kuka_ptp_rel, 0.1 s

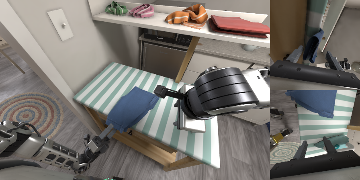R joints 85 37 -86 144 70 -100 17, 304 -109 1037, 32 -2 -95, 94 -5 32, 54. L joints 28 42 -118 83 -108 -90 53, 294 146 844, 78 -55 31, -31 9 95, 80. Torso joints 483. Base. Head 9 49. Camera 117 12 1353, 65 10 -75, 15 -99 0

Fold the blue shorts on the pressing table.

L: PTP_REL {A1 0.21, A2 0.54, A3 -0.12, A4 1.06, A5 -0.23, A6 0.28, A7 -0.42}
L: GRIP(75.6)
